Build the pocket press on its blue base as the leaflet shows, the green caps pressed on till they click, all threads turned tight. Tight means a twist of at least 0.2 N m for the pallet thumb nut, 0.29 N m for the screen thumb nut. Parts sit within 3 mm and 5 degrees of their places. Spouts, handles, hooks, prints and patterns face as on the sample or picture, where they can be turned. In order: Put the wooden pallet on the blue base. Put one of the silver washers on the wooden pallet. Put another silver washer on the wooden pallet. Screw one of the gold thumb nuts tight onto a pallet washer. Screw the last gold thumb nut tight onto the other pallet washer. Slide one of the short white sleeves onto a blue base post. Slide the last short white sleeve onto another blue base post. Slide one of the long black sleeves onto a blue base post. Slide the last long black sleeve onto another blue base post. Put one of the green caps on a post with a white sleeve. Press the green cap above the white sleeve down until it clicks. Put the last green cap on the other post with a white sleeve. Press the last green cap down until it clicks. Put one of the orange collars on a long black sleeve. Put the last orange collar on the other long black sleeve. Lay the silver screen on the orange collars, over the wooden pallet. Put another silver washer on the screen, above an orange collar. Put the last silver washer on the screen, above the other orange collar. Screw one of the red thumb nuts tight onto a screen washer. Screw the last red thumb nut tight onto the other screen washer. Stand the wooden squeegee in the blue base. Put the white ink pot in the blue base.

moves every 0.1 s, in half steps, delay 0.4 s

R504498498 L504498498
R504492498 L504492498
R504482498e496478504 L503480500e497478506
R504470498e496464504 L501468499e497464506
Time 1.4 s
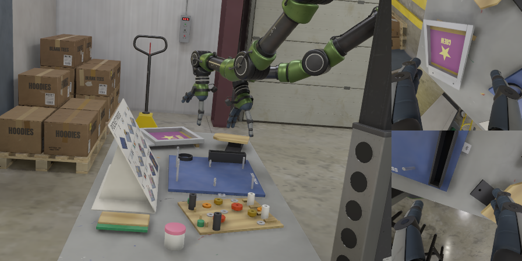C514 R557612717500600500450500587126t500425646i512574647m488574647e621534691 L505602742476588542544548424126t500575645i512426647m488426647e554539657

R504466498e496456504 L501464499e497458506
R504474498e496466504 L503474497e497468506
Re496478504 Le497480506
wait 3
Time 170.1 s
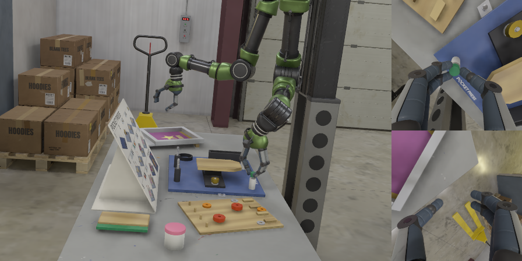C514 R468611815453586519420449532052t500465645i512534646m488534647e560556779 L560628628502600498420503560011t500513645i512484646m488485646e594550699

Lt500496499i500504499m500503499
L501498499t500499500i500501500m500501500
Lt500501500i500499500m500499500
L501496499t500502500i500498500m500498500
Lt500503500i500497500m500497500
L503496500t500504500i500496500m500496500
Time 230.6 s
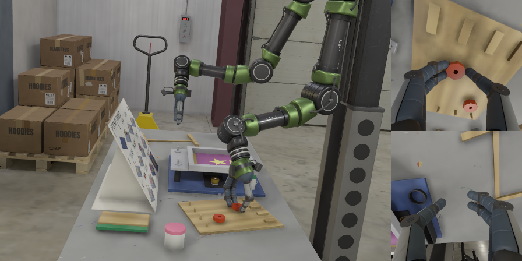C514 R491611735500600500495500600040t500471645i512528647m488528646e576552744 L544640581500600500554500416031t500524646i512477647m488476647e610559628

Lt500488496i500509497m500508497
L501496501
L501490501499498501500i500510497m500509497
L497480509496494507500
L492470523491486519500
L483460541488474530500
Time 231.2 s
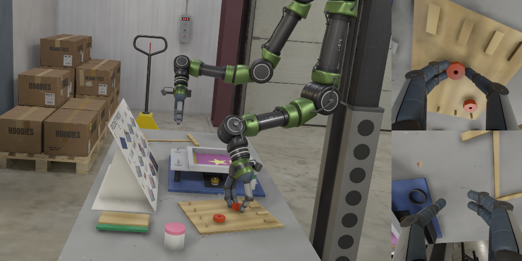C514 R491611735500600500495500600040t500471645i512528647m488528646e576552744 L544640581500600500554500416028t500523645i512479647m488478647e610559628

L473454563487460543500
L464448581491446550500
L458446593498438554500
L453442602511436552500
L450440604522436549500
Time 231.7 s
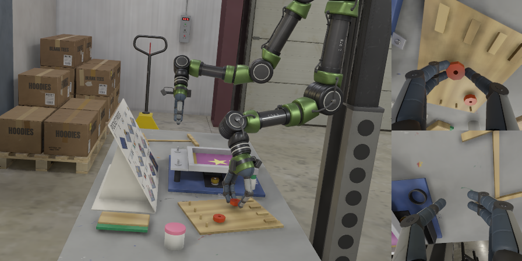C514 R490611735500600500495500600040t500471645i512528647m488528646e576552744 L542636583493600496559501419027t500522645i512479647m488478646e614559630

L447438607534436546500
L446438609542436540500
L444442610549436533500
L440448612554436524500
L439462613558436514500
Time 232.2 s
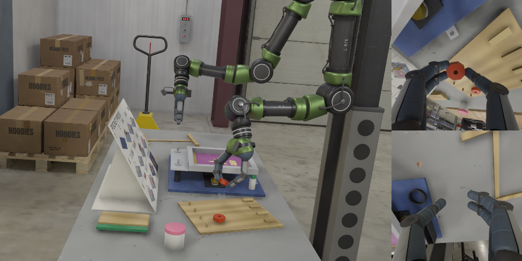C514 R491611735500600500495500600040t500471645i512528647m488528646e576552744 L533626600464592487581525447027t500522645i512479647m488478646e624558632

L438476615560436504500
L438488615558436494500
L438494615556436485500
L436496613552434478500
L436496613546434469500
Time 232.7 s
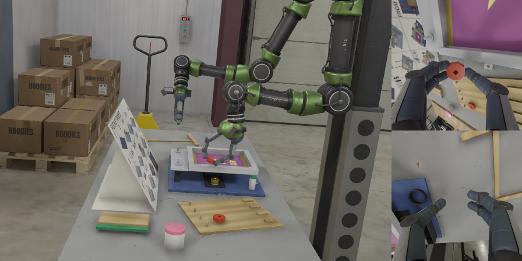C514 R491611735500600500495500600040t500471645i512528647m488528646e576552744 L522615622448585494586552497027t500522645i512479647m488478646e622559631

L436496610539432462500
L437496609530432457500
L440496603520434450500
L444496596510438446500
L454496580503446448500
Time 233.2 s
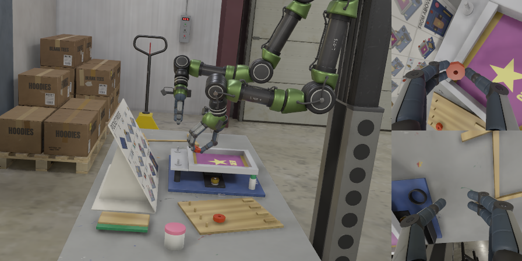C514 R491611735500600500495500600040t500471645i512528647m488528646e576552744 L510614644457590503579536550027t500522645i512479647m488478646e607558631

L467496560498458456500
L480496539498474470500
L492496520497486483500
L499496507
hold
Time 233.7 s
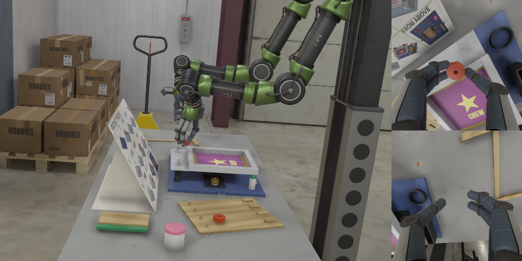C514 R491611735500600500495500600040t500471645i512528647m488528646e576552744 L499614664487599502556506583027t500522645i512479647m488478646e582552636

hold
L501498499501500501500
hold
hold
L499502501
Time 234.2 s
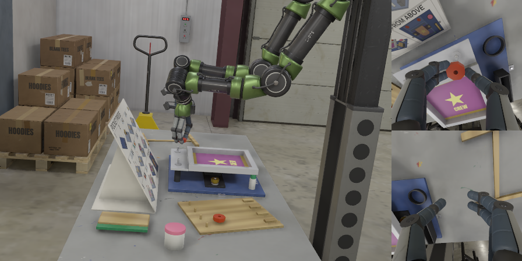C514 R491611735500600500495500600040t500471645i512528647m488528646e576552744 L496614669500600499546500589027t500522645i512479647m488478646e573548638

L496508502
L490514504
L487520507
L487522507
L489522506
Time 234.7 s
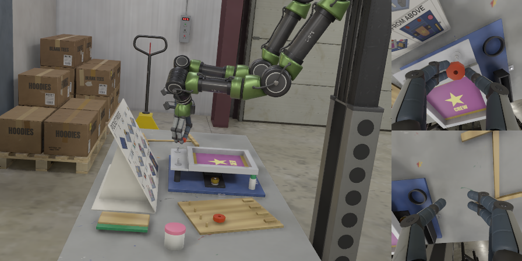C514 R490611735500600500495500600040t500471645i512528647m488528646e576552744 L496614669500600500546500589027t500522645i512479647m488478646e574548638

L494524503
L499524501
L503520500
L503514500
L503508500
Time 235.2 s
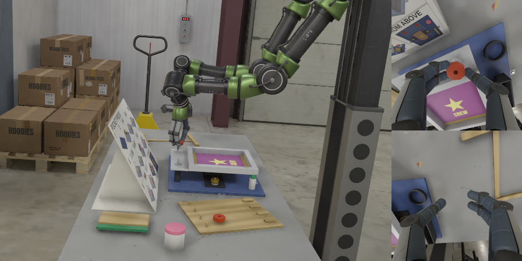C514 R491611735500600500495500600040t500471645i512528647m488528646e576552744 L494617670500600500546500589027t500522645i512479647m488478646e570546639

hold
hold
hold
L497500489t500495499i500505499m500504499
L495500476t500501500i500501500m500501500
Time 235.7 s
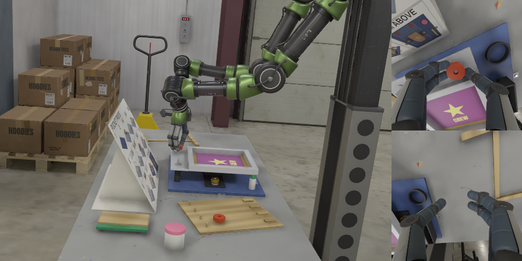C514 R491611735500600500495500600040t500471645i512528647m488528646e576552744 L493621670500600500546500589027t500522645i512479647m488478646e569546639

L505500460t500501500i500498500m500498500
L516500446t500501499i500496500m500496500
L513502432500500500500t500498499i500494500m500494500
L494502425t500500499i500491500m500491500
L463502437t500499499i500491500
L437502462t500497499i500494500
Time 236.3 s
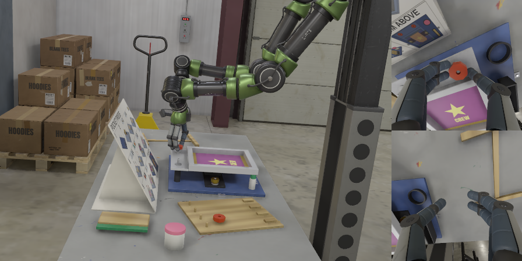C514 R491611736500600500495500600040t500471645i512528647m488528646e576552744 L493621669500600500546500589033t500529646i512480647m488479646e568545639

L432500502t500497499
L433496538
L472498564
L510500571t500504501
L545500554t500505501
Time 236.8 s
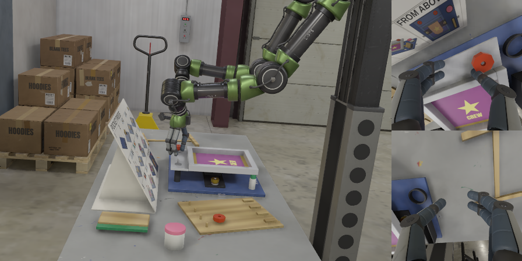C514 R491611735500600500495500600040t500471645i512528647m488528646e576552744 L492622657501600501547499588049t500535645i512469647m488469646e566545635

L567500528t500507501
L572500494t500507501
L567502462t500504501
L535500440
L503500431t500497500
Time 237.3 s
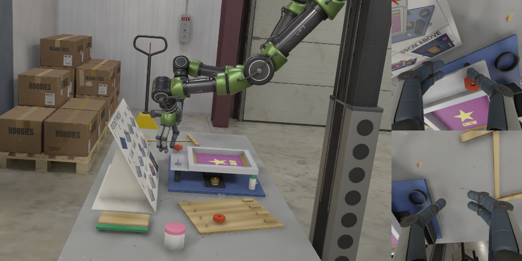C514 R490611735500600500495500600040t500471645i512528647m488528646e576552744 L485622666500600500546500589043t500528644i512468647m488468646e560540639

L466500443t500495500
L440500465t500493499
L431498503t500492499
L432496540t500491499
L468500566
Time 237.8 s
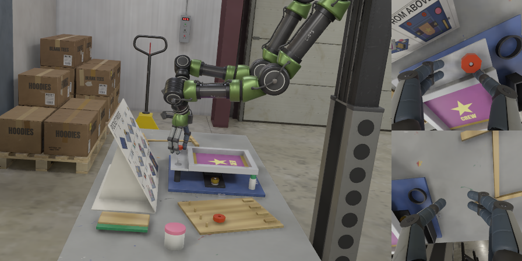C514 R491611735500600500495500600040t500471645i512528647m488528646e576552744 L495622661499600501546500589055t500540646i512468647m488468646e570547636

L507502571t500502501
L542500554t500505501
L567500528t500507501
L572498494t500508501
L570502462t500507501
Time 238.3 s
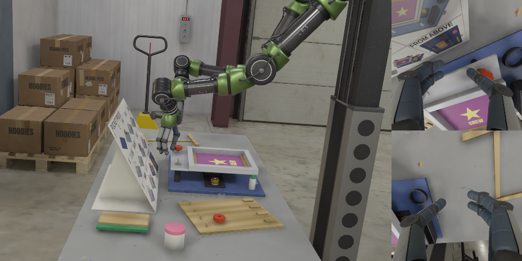C514 R490611735500600501495499600040t500471645i512528647m488528646e576552744 L484622660500600501547499588042t500527644i512468647m488468646e558538637

L538500437
L503500431t500498500
L466502443t500495500
L443500462t500493499
L443498481t500492499
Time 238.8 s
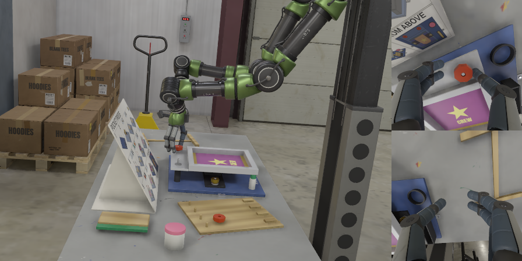C514 R491611736500600500495500600040t500471645i512528647m488528646e577553745 L492622666499600500546500589052t500537646i512468647m488468646e569546638

Lt500492499
hold
hold
Lt500502500
hold
